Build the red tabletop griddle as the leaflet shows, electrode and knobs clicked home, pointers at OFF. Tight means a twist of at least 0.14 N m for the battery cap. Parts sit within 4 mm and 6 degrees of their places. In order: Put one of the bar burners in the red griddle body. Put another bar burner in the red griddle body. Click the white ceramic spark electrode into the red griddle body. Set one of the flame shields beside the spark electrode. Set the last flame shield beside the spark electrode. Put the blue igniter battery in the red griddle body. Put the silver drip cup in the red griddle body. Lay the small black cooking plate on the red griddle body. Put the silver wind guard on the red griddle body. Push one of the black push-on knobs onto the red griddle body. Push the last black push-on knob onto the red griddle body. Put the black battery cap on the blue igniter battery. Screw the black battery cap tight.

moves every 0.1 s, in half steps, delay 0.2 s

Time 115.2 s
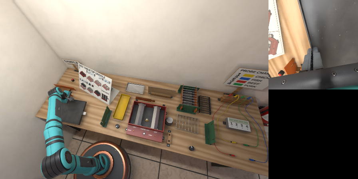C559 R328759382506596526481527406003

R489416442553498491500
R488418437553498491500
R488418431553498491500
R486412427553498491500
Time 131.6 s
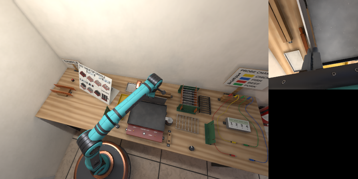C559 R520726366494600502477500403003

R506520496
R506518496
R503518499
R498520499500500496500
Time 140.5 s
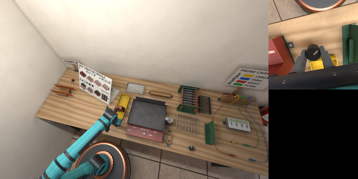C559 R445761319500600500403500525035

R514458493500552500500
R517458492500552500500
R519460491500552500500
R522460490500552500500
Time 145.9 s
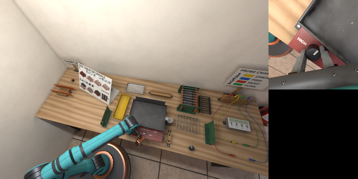C559 R482762305500600500575500566035

R498504499
R498498499
R498492499
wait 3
R498494499500500500510
R498496499500500500507
R498498499
R498498499
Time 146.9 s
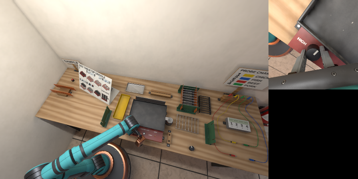C559 R482762305500600500575500566044

R498480499
R501456498
R509424495
R524402491500498500500
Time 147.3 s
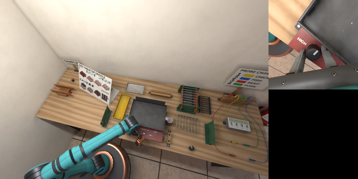C559 R482762306500600499575500566042

R552398482500494500500
R583408475500490500500
R612432468500488500500
R630456463500488500500
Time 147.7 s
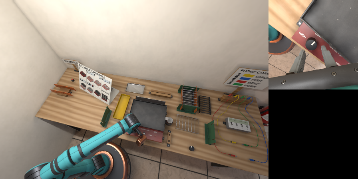C559 R485749305500600500575500566042

R638478461500488500500
R641494458500488500500
R641504458500488500500
R641508458500488500500
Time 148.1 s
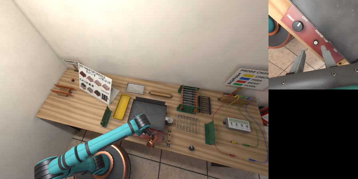C559 R503740300500600500570500571042

R641510458500488500500
R641510458501488498500
R641512458501488498500
R641512458499488497500
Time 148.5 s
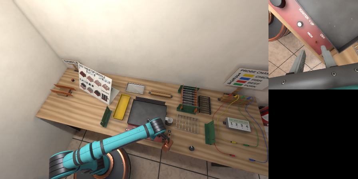C559 R522741295499600500566500575042

R643512459499488497500
R643510459499486497500
R640510460501486498500
R640510460500488500500
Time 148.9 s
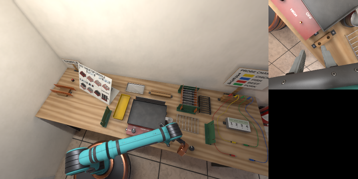C559 R547743288499600500560500580042

R638514459500488500500
R638520459500488500500
R636530460501488498500
R630540462501488498500
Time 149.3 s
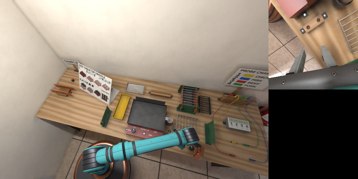C559 R570745282499600500555500584042

R612552468499490497500
R588562473
R554558483498496499500
R529546489
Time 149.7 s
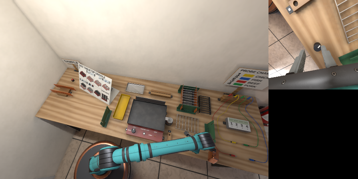C559 R588749277499600501550500587042

R511528494
R504514497
hold
hold
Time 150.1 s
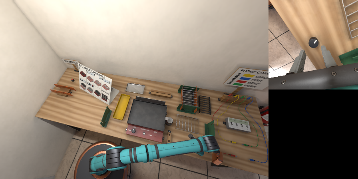C559 R598759274499600500548500588042

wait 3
R496496500
hold
hold
R496512498501500498510
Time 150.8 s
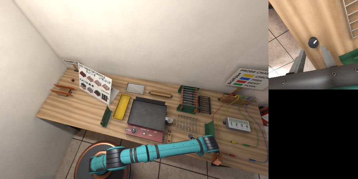C559 R598760274500600500548500588042

R496532498
R496556498
R498570499500498500500
R498568499
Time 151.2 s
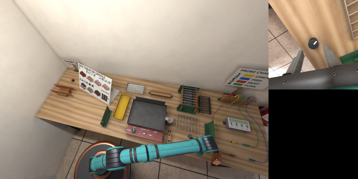C559 R598762274500600500548500588052

R498558499
R496544498
R496532498
R498520499
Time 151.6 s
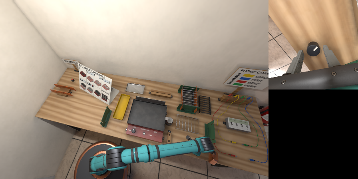C559 R598773274500600500547500588052

hold
hold
hold
hold
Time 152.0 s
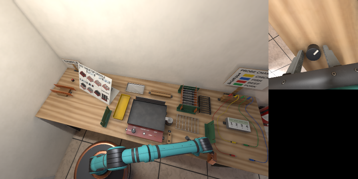C559 R598777274500600500547500588052

R496496498500500500460
R496496498500500500460
R496496498500500500462
hold
hold
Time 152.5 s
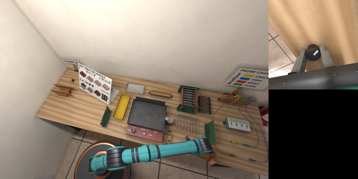C559 R598777274500600500547500588035

hold
R498486499
R498468499
R496440500501502498500
R488410503500504500500
R467390509500508500500
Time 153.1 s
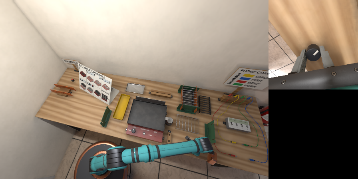C559 R598775274500600500547500588035

R440384516500512500500
R409394524500518500500
R384408532500520500500
R368428538502520501500
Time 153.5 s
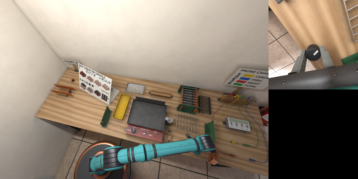C559 R593759276500600500551500586035

R360446540502520501500
R355460541502520501500
R351468541500522500500
R348472542500522500500
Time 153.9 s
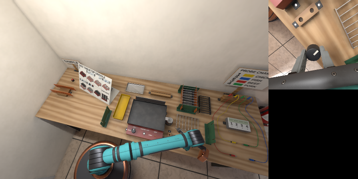C559 R573748281500600500560500580035

R348474542500522500500
R350480542501520503500
R350488542501520503500
R362502539501518503500
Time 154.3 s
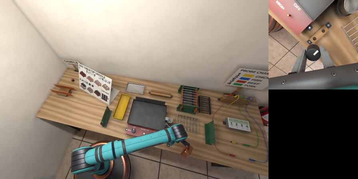C559 R550744288501600500569499572035

R381520533500514500500
R414534524
R450540512500504500500
R477534507
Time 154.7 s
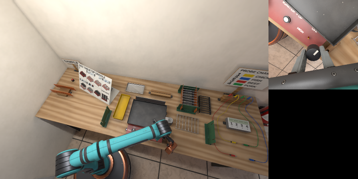C559 R531745293500600500575500566035

hold
hold
R496500498
hold
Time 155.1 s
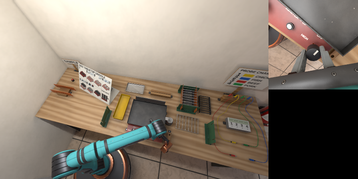C559 R526751295500600500576500565035

hold
R498512499
R498524499498502499500
R498534499
R498532499
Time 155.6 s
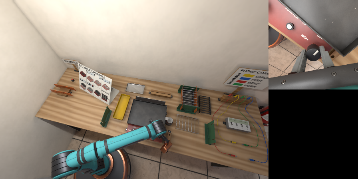C559 R525752295500600500576500565035

R498528499
R498522499
R498514499
hold
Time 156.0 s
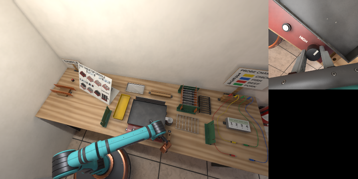C559 R526757295500600499577500564035

hold
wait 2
R498506499
R498514499
R498520499
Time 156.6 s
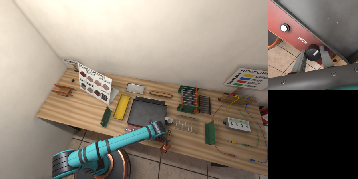C559 R526759295500600499577500564035

R496522498
R496520498
R496518498
R498520499
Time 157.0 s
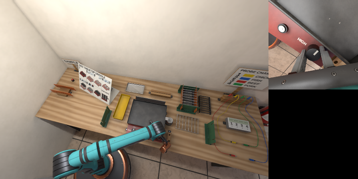C559 R526761295500600499577500564035

hold
R496510498
R496502498
R496496498
R496492498
